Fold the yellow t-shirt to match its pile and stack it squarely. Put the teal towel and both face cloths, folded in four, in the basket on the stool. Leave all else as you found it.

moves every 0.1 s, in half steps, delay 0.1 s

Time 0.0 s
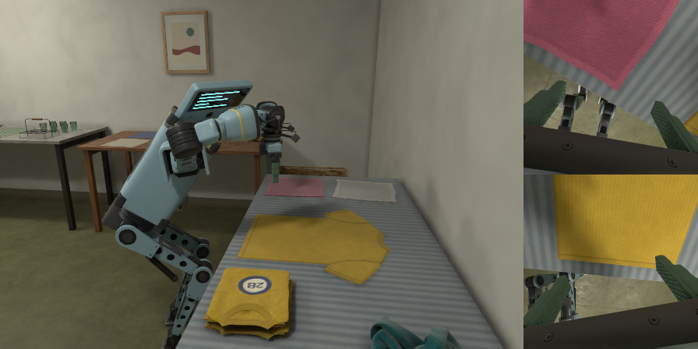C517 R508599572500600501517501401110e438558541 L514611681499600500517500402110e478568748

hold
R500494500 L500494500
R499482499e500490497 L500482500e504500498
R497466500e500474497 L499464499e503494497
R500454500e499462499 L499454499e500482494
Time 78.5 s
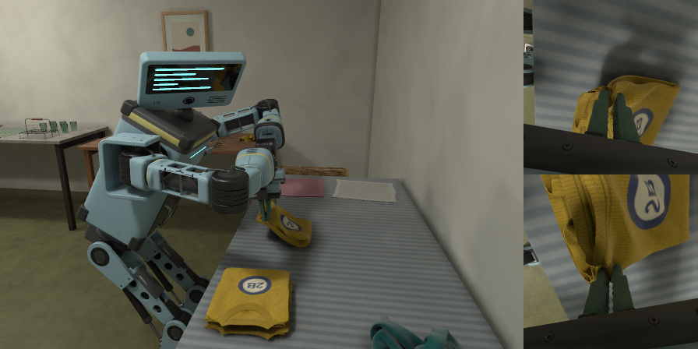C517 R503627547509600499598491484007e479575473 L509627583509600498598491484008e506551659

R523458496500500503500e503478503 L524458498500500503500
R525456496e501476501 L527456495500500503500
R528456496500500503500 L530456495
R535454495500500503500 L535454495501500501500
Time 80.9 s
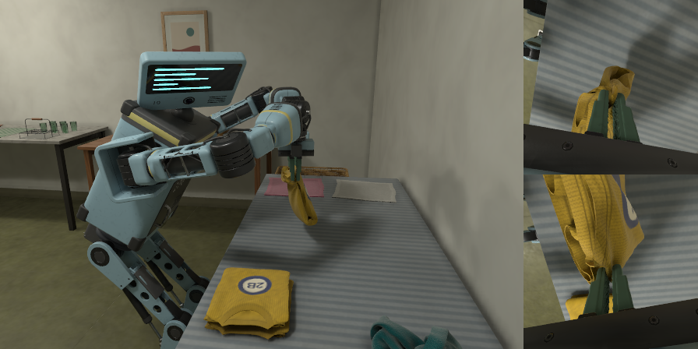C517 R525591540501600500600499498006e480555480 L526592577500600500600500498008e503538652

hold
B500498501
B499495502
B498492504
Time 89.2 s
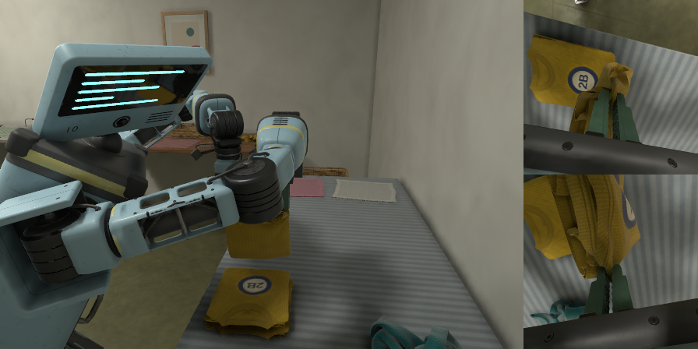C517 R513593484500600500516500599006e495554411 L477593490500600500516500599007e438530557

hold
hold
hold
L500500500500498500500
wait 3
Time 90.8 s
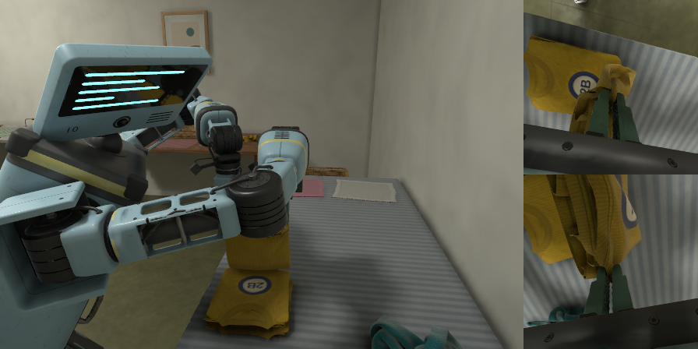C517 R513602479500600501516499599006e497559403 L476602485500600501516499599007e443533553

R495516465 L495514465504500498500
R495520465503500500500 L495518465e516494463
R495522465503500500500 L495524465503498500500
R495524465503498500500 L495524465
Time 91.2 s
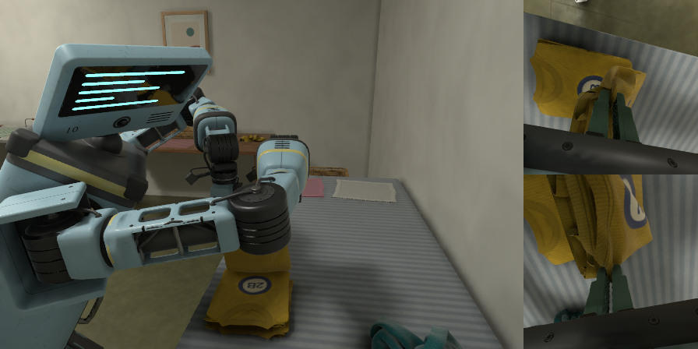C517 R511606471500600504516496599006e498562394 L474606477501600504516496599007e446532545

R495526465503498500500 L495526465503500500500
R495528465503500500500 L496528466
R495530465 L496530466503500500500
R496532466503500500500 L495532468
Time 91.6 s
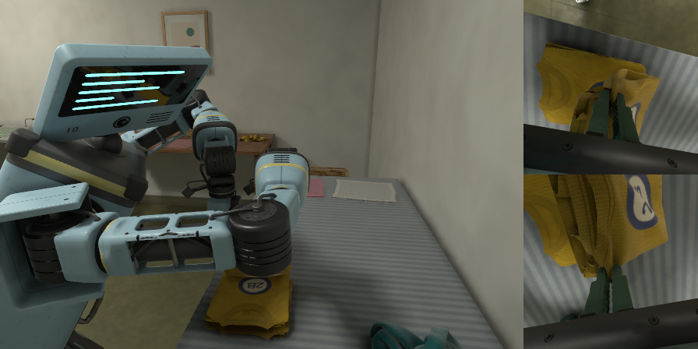C517 R510612464501600506516494599006e498566384 L473612470501600506516494599007e451534537

R496532469e494510459 L495532468503500500500
R495532470503500500500e495510465 L496532469
R495532470 L495532470501500499500
R495536470503500500500 L493534472503500500500
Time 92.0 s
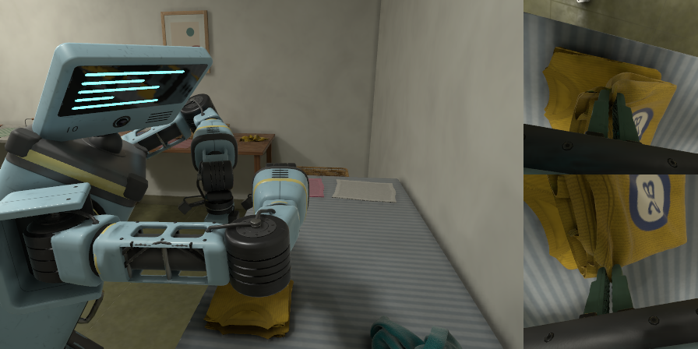C517 R509620457501600508516492598006e497570376 L472620463501600508516492598007e454537529

R498532473 L495532473503500500500
R496534475501500499500 L496534475
R496532477501500499500 L496532477501500499500
R496532477503500500500 L498532479504500498500
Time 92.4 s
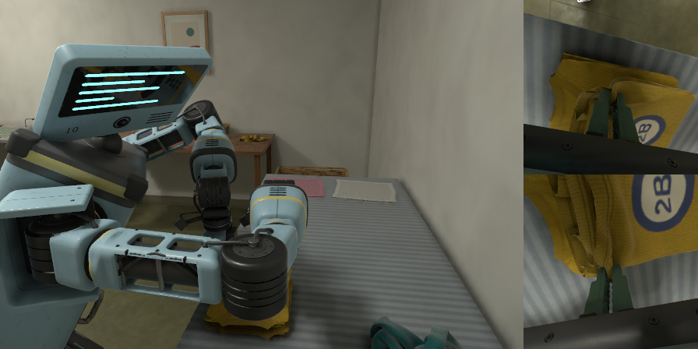C517 R508627451501600509516491598006e495574370 L471627457501600509516491598007e457541522

R497532480 L497530480
R498530482503500500500 L498530482
R498528484 L498530484
R498528484 L497528486501498499500e512536487
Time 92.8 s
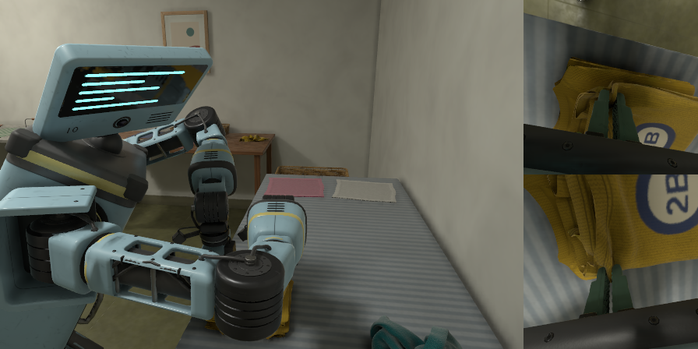C517 R508634447501599511516489598006e493578365 L471634453502599511516489598007e459545516

R497528486501500499500 L498526487e512540493
R498524487 L500524489501500501500e510534493
R498514493 L498514493e505520494
hold
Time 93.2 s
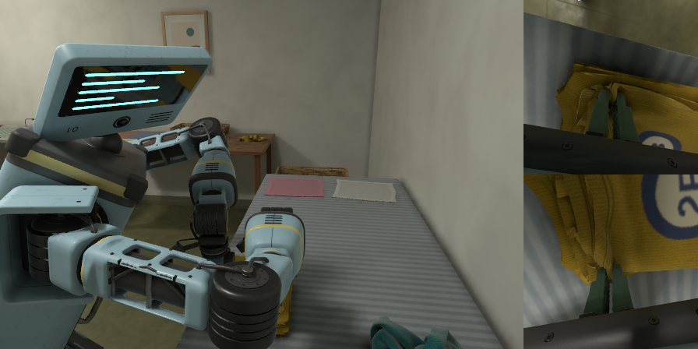C517 R507638445502599512516488598006e492580362 L470638451501599512516488598007e461552515

hold
hold
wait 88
R500508500 L499508499e503512500
R500516500 L498514496e504520501
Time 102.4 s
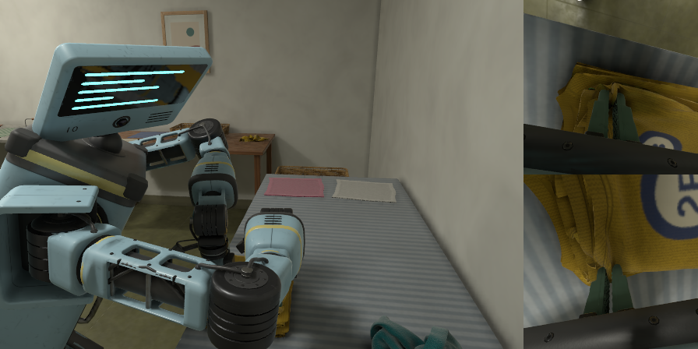C517 R507638445502599512516488598006e492580362 L470638451502599512516488598007e461553515

R500520500 L497518494e506526497
R500520500 L497518494500500500500e506528503
R499518499 L498518496
hold
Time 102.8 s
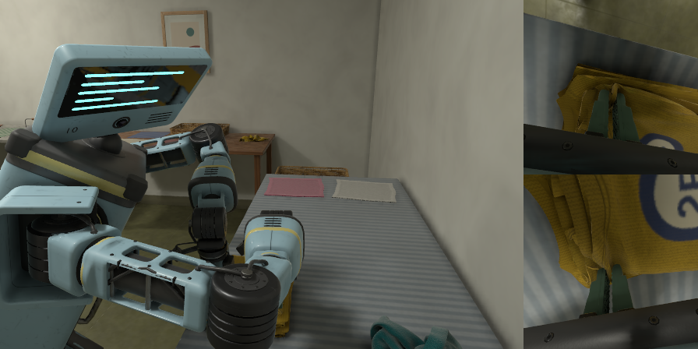C517 R507640445503599512516487598006e492581362 L470640450503599513515487598007e462557515

hold
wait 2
R498516496499498501510 L498516493497500503510
R498516493499500501511 L497516489497500503509
R498516490 L498516487
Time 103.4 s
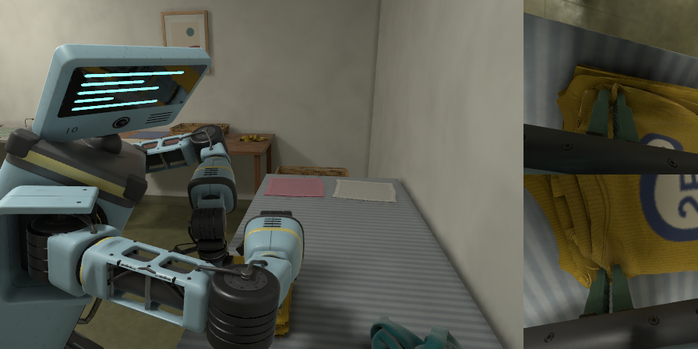C517 R507640445502599512515487598013e492581362 L470640450502599513515487598008e462557514

R498512487499500501509 L497516486499502501517
R497512486 L497516486
R497512486499500501509 L497516486496502502526e506522500
R500512486 L498514487e503522503
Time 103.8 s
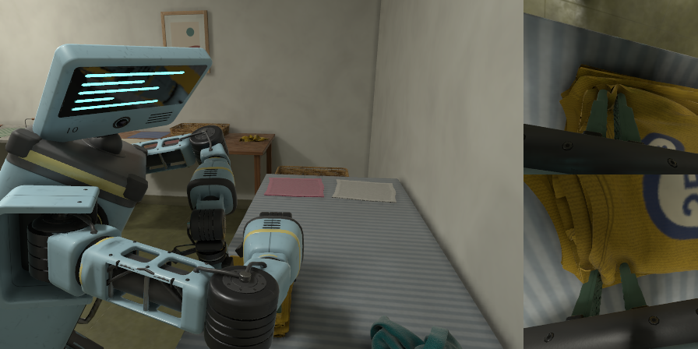C517 R507640444503599513515487598030e491581360 L470640448503599513515486598022e462558513

R500514486499500501510 L495516487497500503512e503518494
R498514484 L497516486e503518491
R498514484499500501510 L495516485500502503511e504528493
R498514484e497500492 L495516487e501530496
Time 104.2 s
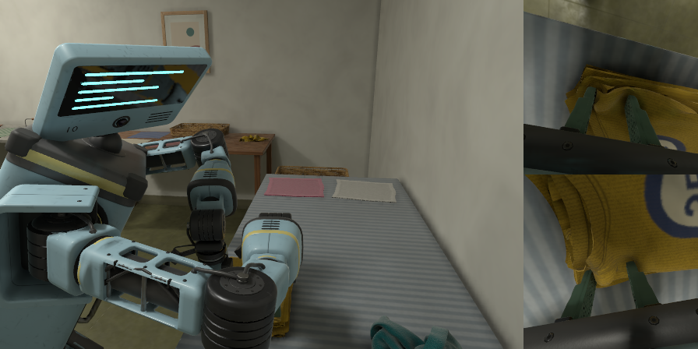C517 R506640442503599513515487598046e490581359 L470640447503599512515488598045e462561513

R498514484499502501509 L497516489500500503510e503524494
R498514487 L497516492e501516493
R498514487 L497516489501502501500e501514487
hold
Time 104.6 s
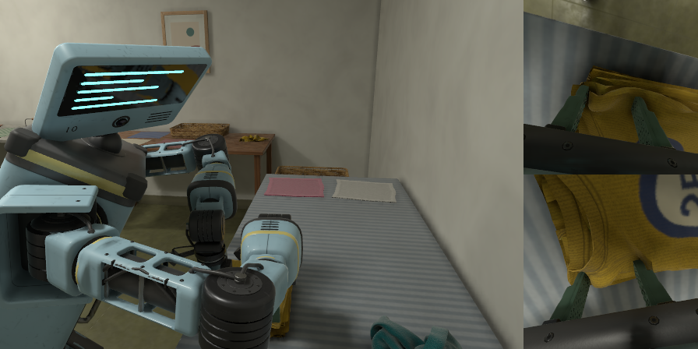C517 R506640439503599511516488598057e489579357 L469640444502599510515489598057e463563513

hold
hold
hold
hold
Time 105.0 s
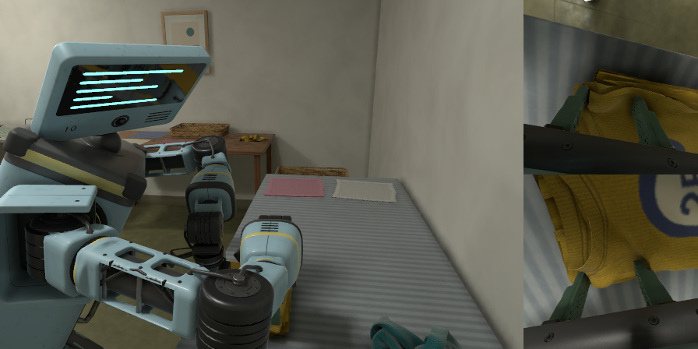C517 R506640438503599511516489598058e489579357 L469640443502599510516490598058e463563512

hold
L503514508
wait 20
R497508506 L503510508
R499506507 L503506508
R500506511 L503506511
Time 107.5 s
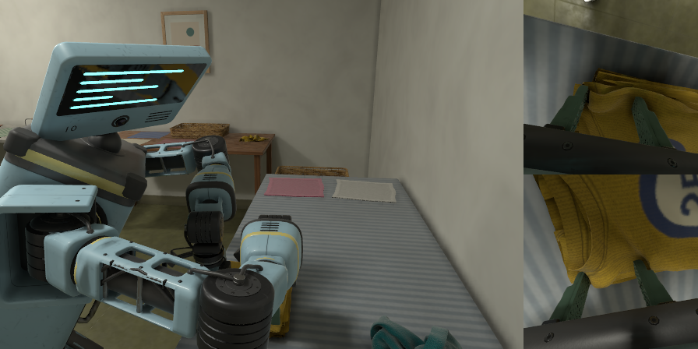C517 R506640439502599511516489598058e489579357 L469640443502599510516490598058e463564512

R500506514 L503504514
R502506518 L503506517
R502506518 L503506517
R502506518 L503506517
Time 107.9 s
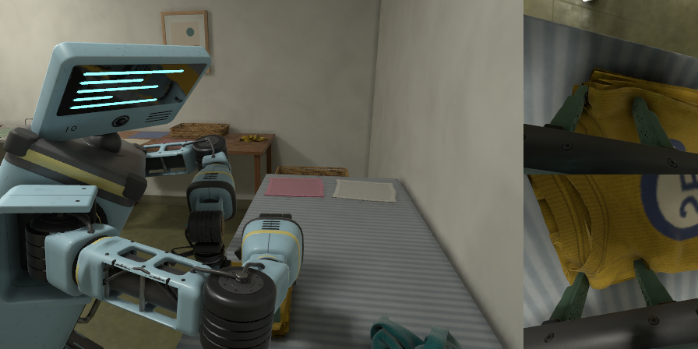C517 R506640441502599511516489598058e490579359 L469640445502599510516489598058e463563514

R502508518 L503506517
R503508520 L505506518
R503508520 L505506518
R503508520 L503506517
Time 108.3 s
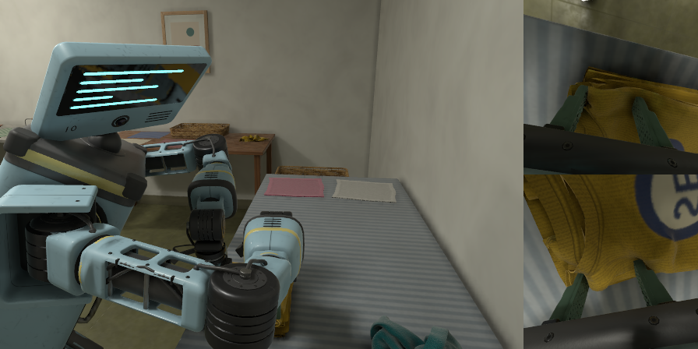C517 R507640444502599511516489598058e492580362 L469640447502599510516489598058e463563516

R503508517 L505506515
R502508513
hold
hold
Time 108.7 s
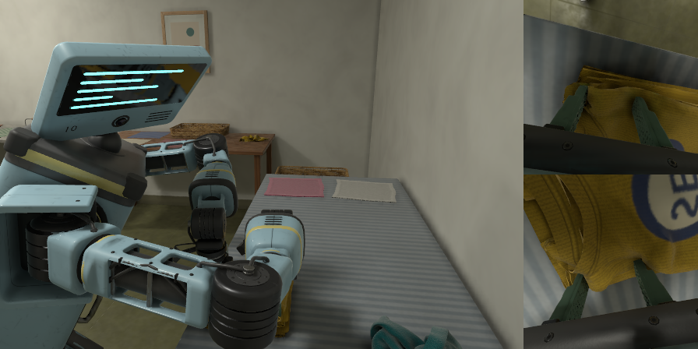C517 R507640445502599511516489598058e492580364 L470640448502599510516489598058e463563517

hold
hold
hold
L502506507
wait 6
R500486506 L502484507
R500462506503500500497 L502462507503500500497
R502446504501500501490 L502448504501500501490
